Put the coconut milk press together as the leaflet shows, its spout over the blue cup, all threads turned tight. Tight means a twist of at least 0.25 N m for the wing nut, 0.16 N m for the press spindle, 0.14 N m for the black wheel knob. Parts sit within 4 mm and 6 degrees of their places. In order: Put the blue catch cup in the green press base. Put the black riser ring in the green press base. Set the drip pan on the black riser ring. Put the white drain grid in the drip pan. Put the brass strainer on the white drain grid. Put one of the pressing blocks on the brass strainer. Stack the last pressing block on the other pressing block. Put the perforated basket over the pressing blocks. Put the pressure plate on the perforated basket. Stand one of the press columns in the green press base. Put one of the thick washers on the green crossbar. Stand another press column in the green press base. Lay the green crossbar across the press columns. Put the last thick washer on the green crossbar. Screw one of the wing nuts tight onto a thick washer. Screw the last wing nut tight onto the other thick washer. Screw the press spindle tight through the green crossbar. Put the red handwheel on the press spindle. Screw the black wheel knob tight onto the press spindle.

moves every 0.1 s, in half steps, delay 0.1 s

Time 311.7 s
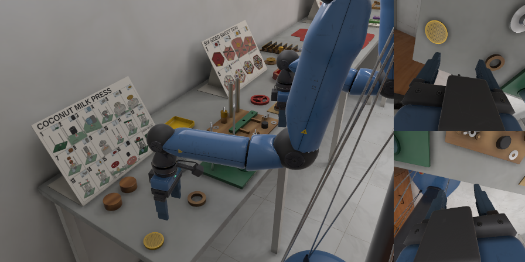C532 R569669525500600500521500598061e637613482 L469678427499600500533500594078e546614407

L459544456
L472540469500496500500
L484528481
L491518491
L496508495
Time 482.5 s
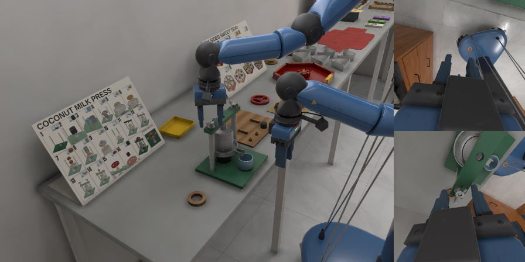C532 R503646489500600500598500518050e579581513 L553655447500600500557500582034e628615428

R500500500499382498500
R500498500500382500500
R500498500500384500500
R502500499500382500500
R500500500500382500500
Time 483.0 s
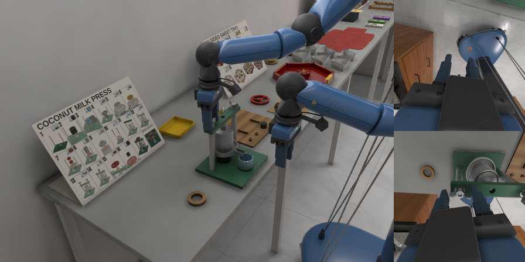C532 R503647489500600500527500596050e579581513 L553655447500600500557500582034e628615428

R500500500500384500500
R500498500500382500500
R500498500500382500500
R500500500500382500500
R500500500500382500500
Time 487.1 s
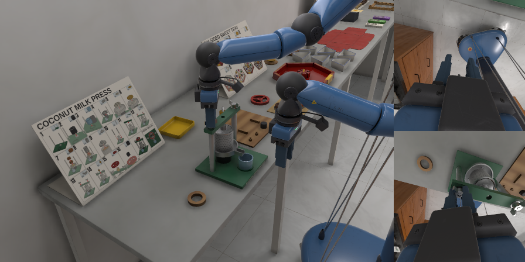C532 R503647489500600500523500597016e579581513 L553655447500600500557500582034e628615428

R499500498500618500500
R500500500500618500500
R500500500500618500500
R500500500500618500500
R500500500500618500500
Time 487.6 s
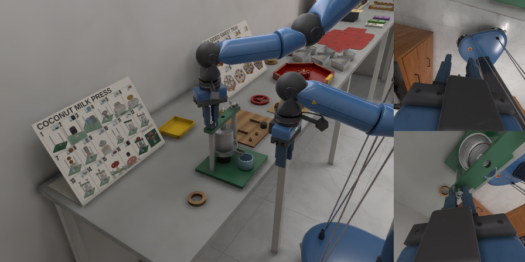C532 R503647489500600500598500521016e579581513 L553655447500600500557500582034e628615428

R500500500500618500500
R500500500500618500500
R500500500500610500534
R500500500500578500500
R500500500500542500500
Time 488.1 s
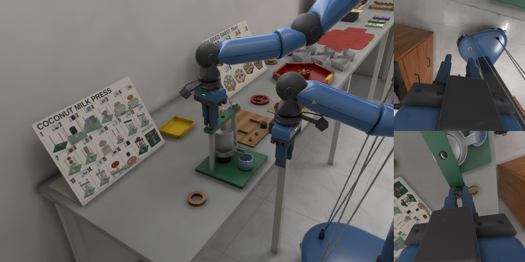C532 R503647489500600500563500422016e579581513 L553655447500600500557500582034e628615428

R500500500500518500500
hold
hold
hold
hold
hold
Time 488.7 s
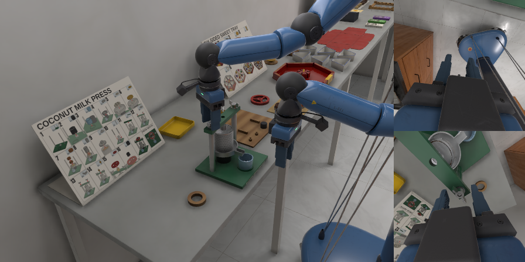C532 R503647489500600500546500411050e579580513 L553655447500600500557500582034e628615428

R502500499500450500500
R502500499500400500500
R500500500500384500500
R500498500500384500500
R500498500500382500500
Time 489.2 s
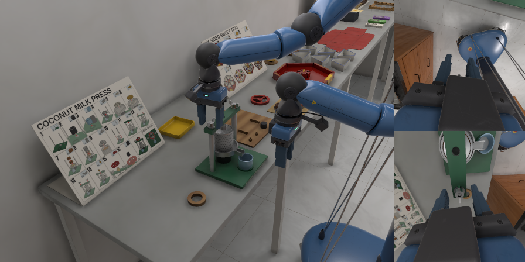C532 R503647489500600500593500463050e579581513 L553655447500600500557500582034e628615428

R500500500500382500500
R500500500499382498500
R500500500499382498500
R500500500500382500500
R502500499500384500500
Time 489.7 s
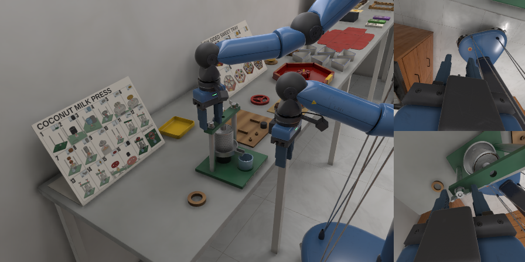C532 R503647489500600500573500568050e578580513 L553655447500600500557500582034e628615428

R502498499500384500500
R500498500500382500500
R501500502500382500500
R500500500500382500500
R500500500500382500500
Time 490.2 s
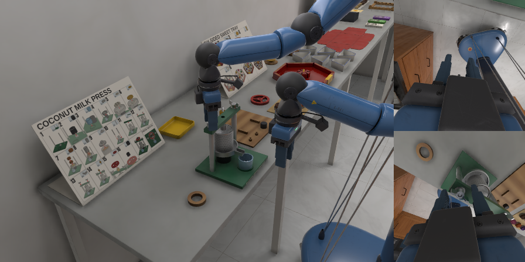C532 R503647489500600500471500596050e579580513 L553655447500600500557500582034e628615428

R500498500500382500500
R500498500500384500500
R500500500500382500500
R500500500500382500500
R502498499500382500500
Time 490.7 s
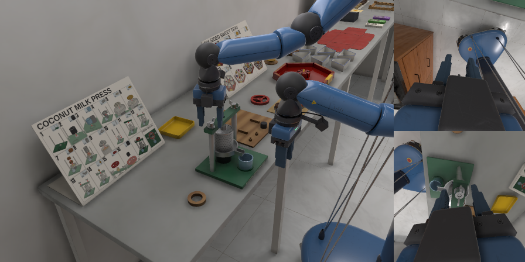C532 R503647489500600500401500515050e579580513 L553655447500600500557500582034e628615428

R502498499500382500500
R500500500500382500500
R501500502500384500500
R501500502500384500500
R500500500500382500500
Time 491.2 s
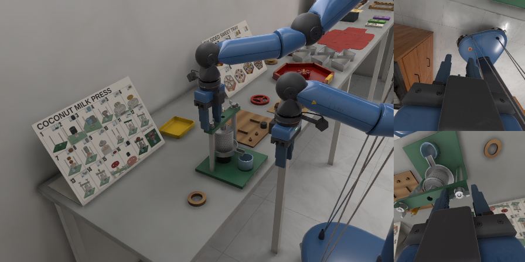C532 R503647489500600500443500418050e579580513 L553655447500600500557500582034e628615428

R500498500500388500460
R500498500500422500460
R500500500500458500460
R500500500500482500465
hold
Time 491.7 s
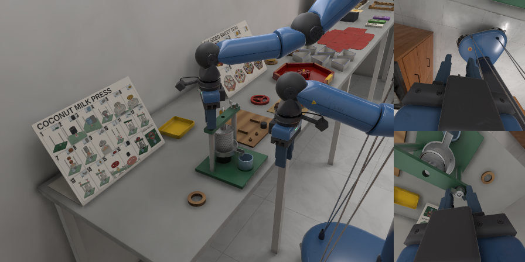C532 R503647489500600500513500401022e579580513 L553655447500600500557500582034e628615428

hold
hold
hold
R502500499500550500500
R502500499500600500500
R502500499500616500500
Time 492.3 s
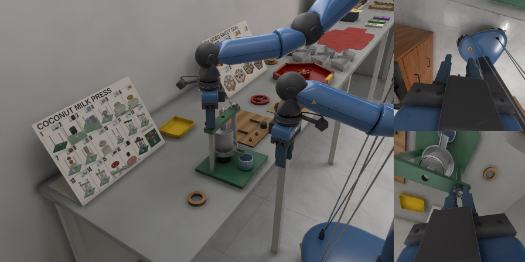C532 R503647489500600500487500401016e579580513 L553655447500600500557500582034e628615428

R502500499500618500500
R502500499500618500500
R501500497500618500500
R501500497501618502500
R501500497501618502500
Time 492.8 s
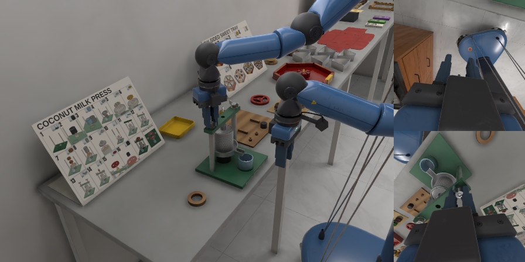C532 R503647489500600500405500468016e579580513 L553655447500600500557500582034e628615428

R501500497500618500500
R499500498500618500500
R499500498500618500500
R499500498500618500500
R499500498500618500500
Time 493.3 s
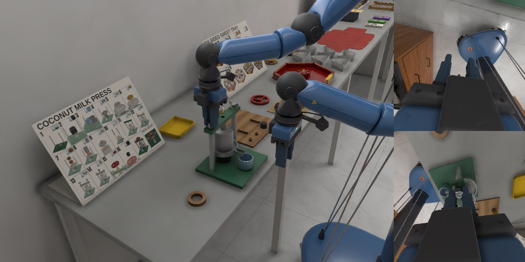C532 R503647489500600500430500572016e579580513 L553655447500600500557500582034e628615428

R499500498500618500500
R499500498500618500500
R499500498500618500500
R499500498500618500500
R499500498500618500500
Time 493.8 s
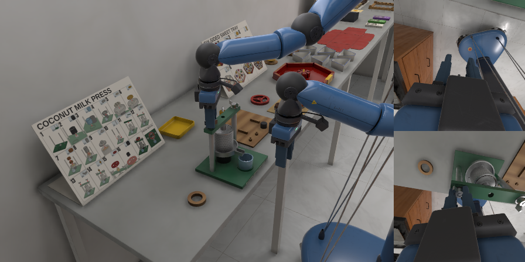C532 R503647489500600500535500594016e579581513 L553655447500600500557500582034e628615428

R499500498500618500500
R500500500500618500500
R500500500500618500500
R500500500500618500500
R500500500500618500500
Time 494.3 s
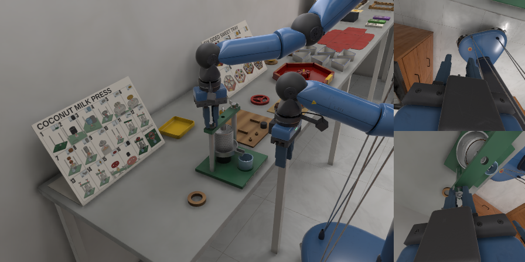C532 R503647489500600500600500510016e579581513 L553655447500600500557500582034e628615428

R500500500500618500500
R500500500500618500500
R500500500500612500534
R500500500500578500500
R500500500500542500500
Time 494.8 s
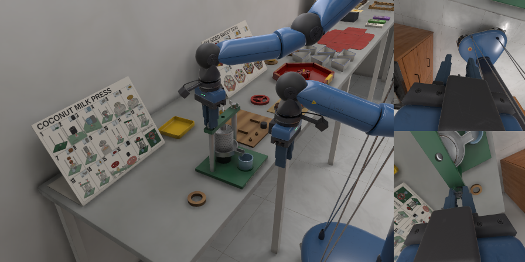C532 R503647489500600500557500418016e579581513 L553655447500600500557500582034e628615428

R502500499500518500500
hold
R500498500
hold
hold
hold
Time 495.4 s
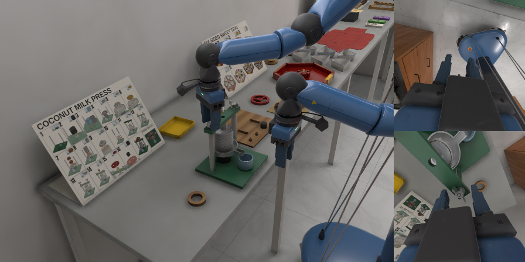C532 R503647489500600500546500411050e579581513 L553655447500600500557500582034e628615428

R500500500500450500500
R500500500500400500500
R500500500500384500500
R500498500500382500500
R500498500500382500500
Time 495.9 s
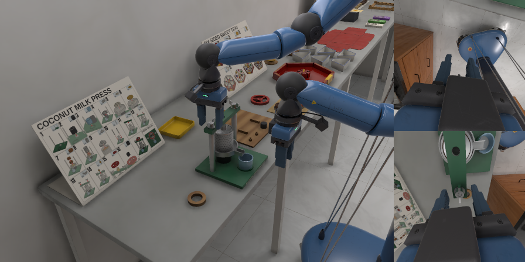C532 R503647489500600500593500462050e579581513 L553655447500600500557500582034e628615428

R502500499500382500500
R502500499500382500500
R500500500500384500500
R501500502500384500500
R501498502500382500500
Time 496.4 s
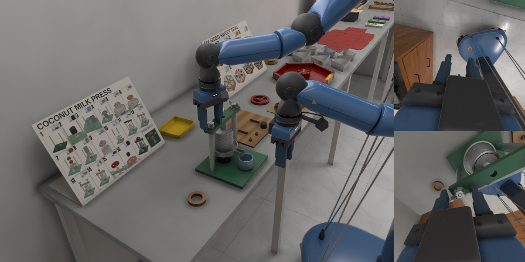C532 R503647489500600500574500567050e579581513 L553655447500600500557500582034e628615428

R500498500500382500500
R500500500500382500500
R502500499500382500500
R502500499500382500500
R500500500502382499500
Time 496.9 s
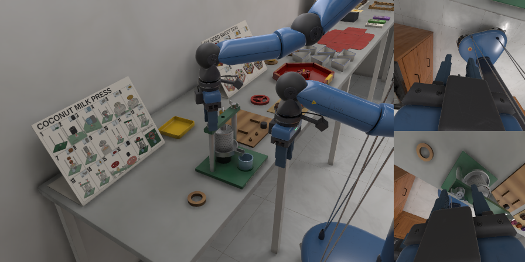C532 R503647489500600500471500596050e579581513 L553655447500600500557500582034e628615428

R500500500500384500500
R500498500500384500500
R500498500500382500500
R500498500500382500500
R500500500500382500500
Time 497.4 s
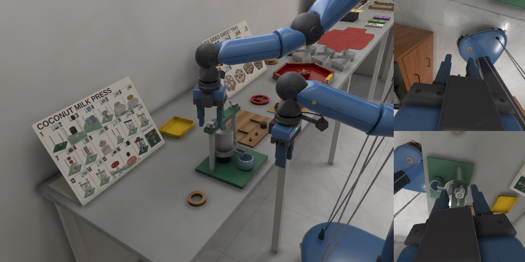C532 R503647489500600500401500516050e579580513 L553655447500600500557500582034e628615428

R500500500500382500500
R500498500500382500500
R500500500500382500500
R502500499500382500500
R502498499500384500500
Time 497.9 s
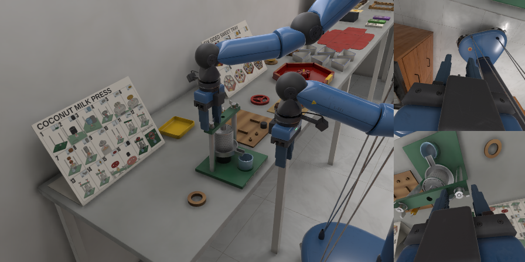C532 R503647489500600500443500418050e578580513 L553655447500600500557500582034e628615428

R501500502500390500460
R500500500498422501460
R500500500498458501460
R500498500500482500500
R501500502500496500462
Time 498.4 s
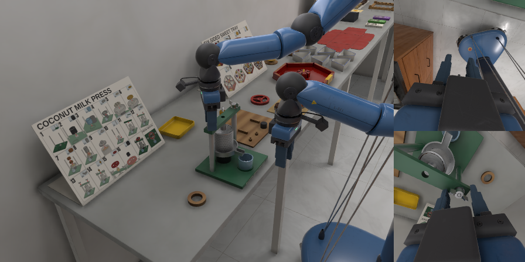C532 R503647489500600500512500401039e579581513 L553655447500600500557500582034e628615428

R500500500500500500500
hold
hold
hold
R500500500500546500500
R500500500500594500500
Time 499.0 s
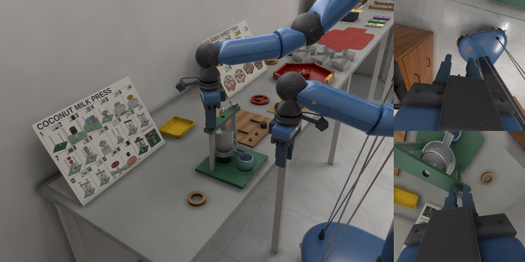C532 R503647489500600500513500401016e579581513 L553655447500600500557500582034e628615428

R502500499500608500500
R502500499500608500500
R502498499500610500500
R501498497500610500500
R499498498500608500500
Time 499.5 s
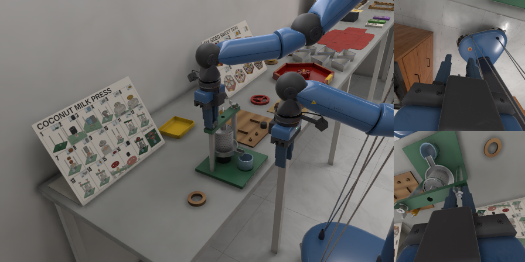C532 R503647489500600500426500433016e579581513 L553655447500600500557500582034e628615428

R499498498500608500500
R499498498500610500500
R499498498500610500500
R499498498500608500500
R499498498500608500500
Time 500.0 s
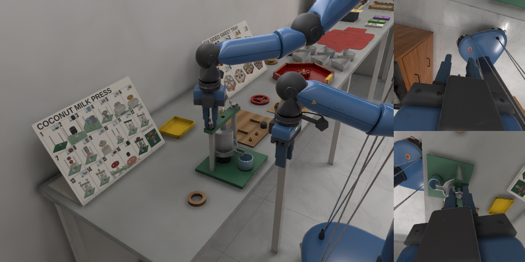C532 R503647489500600500405500530016e579581513 L553655447500600500557500582034e628615428

R499498498500610500500
R499498498500610500500
R499498498500610500500
R499498498500610500500
R499498498500608500500
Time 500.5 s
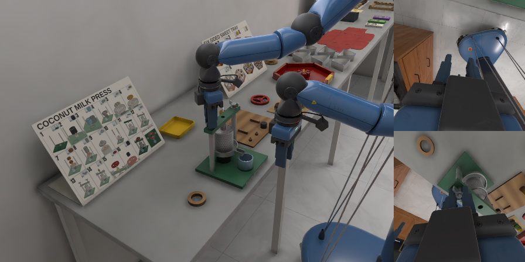C532 R503647489500600500478500598016e579581513 L553655447500600500557500582034e628615428

R499498498500608500500
R499498498500610500500
R499498498500610500500
R499498498500610500500
R500498500500610500500
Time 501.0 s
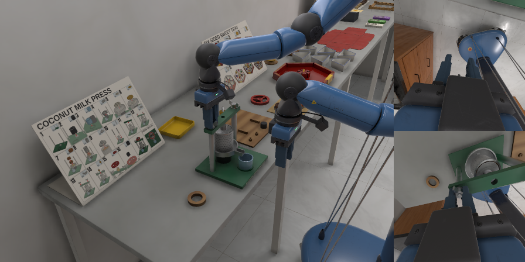C532 R503647489500600500573500568016e579581513 L553655447500600500557500582034e628615428

R500498500500608500500
R500498500500608500500
R500498500500610500500
R500498500500606500500
R500498500500592500500
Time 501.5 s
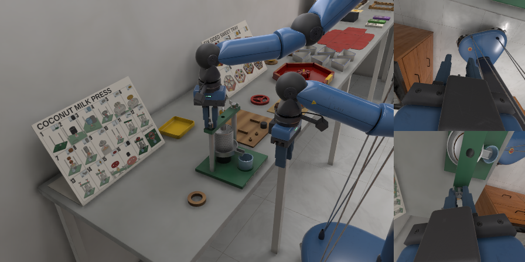C532 R503647489500600500596500472016e579581513 L553655447500600500557500582034e628615428

R500498500500578500500
R500496500500570500500
R500496500500564500500
R500496500500540500500
hold
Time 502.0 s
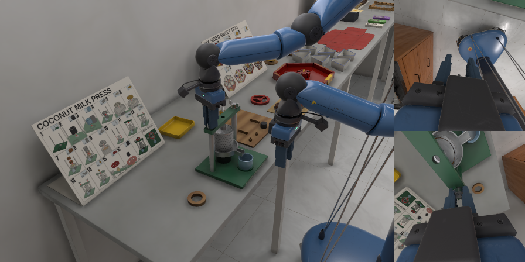C532 R503647489500600500551500414016e579581513 L553655447500600500557500582034e628615428

hold
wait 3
R502494499
hold
hold
hold
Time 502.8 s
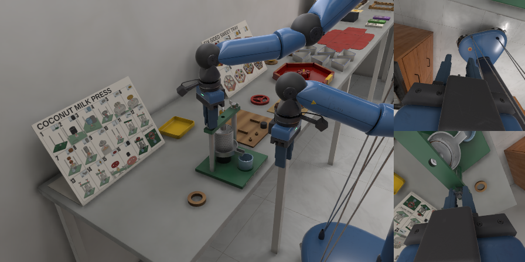C532 R503647489500600500546500411016e579581513 L553655447500600500557500582034e628615428

R500494500500500500534
hold
hold
hold
hold
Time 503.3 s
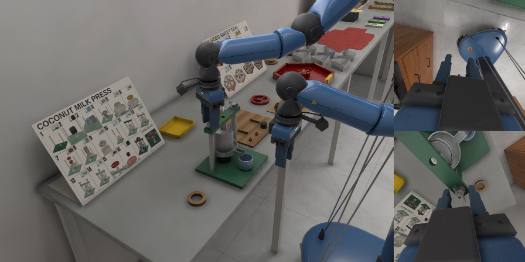C532 R503647489500600500546500411047e579580513 L553655447500600500557500582034e628615428

hold
R502500499
hold
hold
hold
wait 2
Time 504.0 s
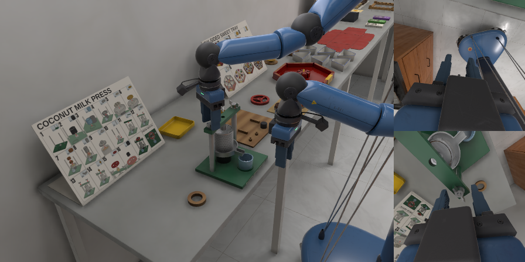C532 R503647489500600500546500411050e579581513 L553655447500600500557500582034e628615428

R500504500
hold
hold
hold
R500498500500450500500
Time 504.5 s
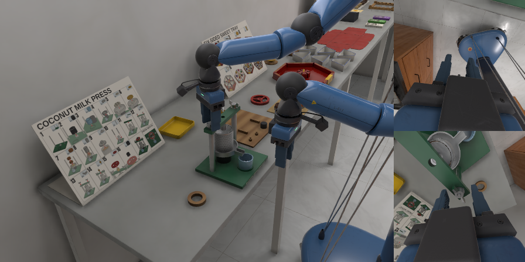C532 R503647489500600500546500411050e579581513 L553655447500600500557500582034e628615428

R500498500500400500500
R500500500500384500500
R501500502500384500500
R501500502500382500500
R500500500500382500500
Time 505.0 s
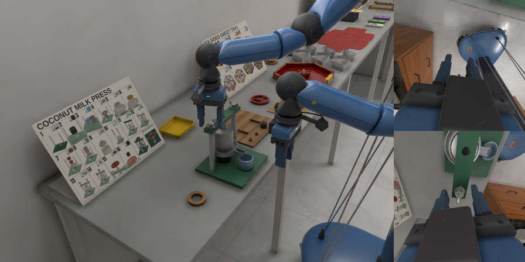C532 R503647489500600500599500484050e579581513 L553655447500600500557500582034e628615428

R502500499500382500500
R502498499500382500500
R500500500500382500500
R500500500500382500500
R500500500500382500500
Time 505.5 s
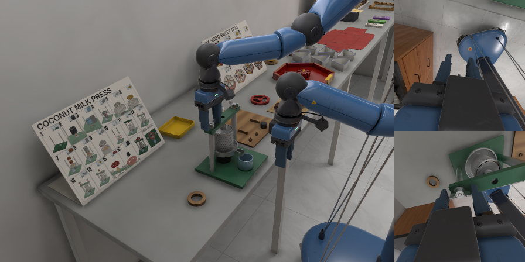C532 R503647489500600500557500582050e579581513 L553655447500600500557500582034e628615428

R500500500500390500460
R500500500500422500460
R500498500500458500460
R500498500500482500500
R500498500500496500465
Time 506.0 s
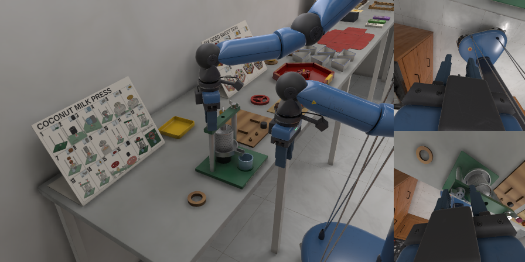C532 R503647489500600500487500599036e579581513 L553655447500600500557500582034e628615428

hold
R502500499
hold
hold
R502500499500532500500
R502500499500562500500
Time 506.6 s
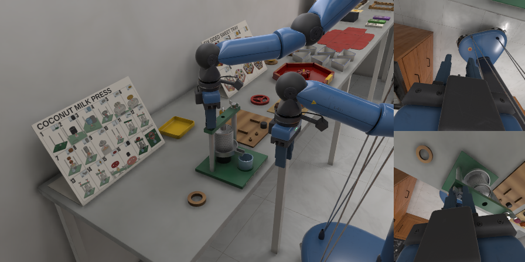C532 R503647489500600500487500599016e579581513 L553655447500600500557500582034e628615428

R502500499500572500500
R502500499500572500500
R502500499500572500500
R502500499500574500500
R502500499500574500500
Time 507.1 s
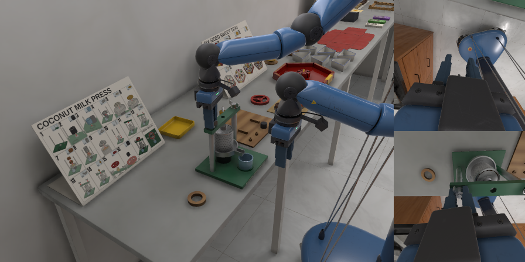C532 R503647489500600500549500587016e579581513 L553655447500600500557500582034e628615428

R501500497500572500500
R501500497500572500500
R501500497500574500500
R501500497500574500500
R501500497500574500500
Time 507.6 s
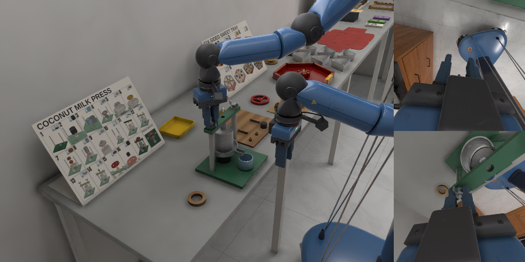C532 R503647489500600500594500535016e579580513 L553655447500600500557500582034e628615428

R499500498500576500500
R499500498500574500500
R499500498498558501500
R500500500500478500500
hold
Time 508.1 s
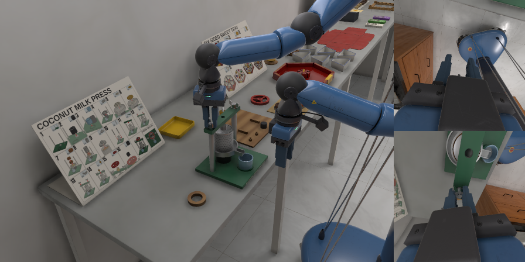C532 R503647489500600500597500476017e579580513 L553655447500600500557500582034e628615428

hold
hold
hold
R500500500500498500512
hold
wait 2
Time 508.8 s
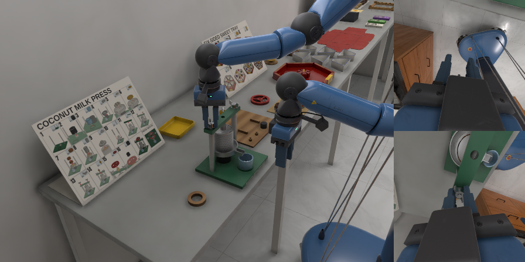C532 R503648489500600501600500492027e579580513 L553655447500600500557500582034e628615428

hold
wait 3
R500490500
R500480500500498500500
R499466507500496500500
R499456521501494502519
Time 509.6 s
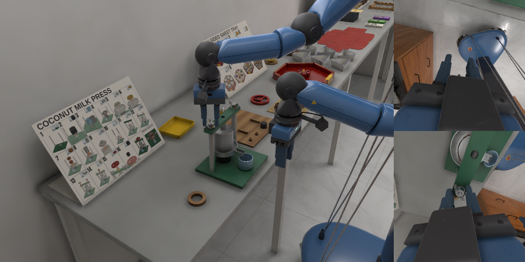C532 R503645489500600501600500494028e579580513 L553655447500600500557500582034e628615428

R502466555501488502500
R509486587501482502500
R512502603500480500500
R513512605500482500500
R514516602500482500500
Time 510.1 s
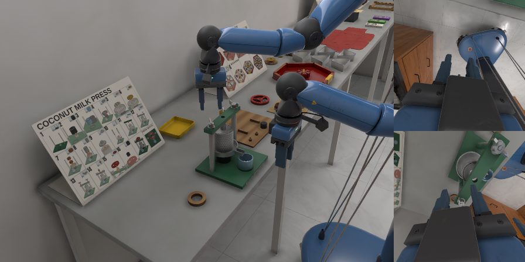C532 R504639506499600501600501507047e583587521 L553655447500600500557500582034e628615428

R517518599500482500500
R518518598500482500500
R519516600500482500500
R519516600502482499500
R521518599502482499500
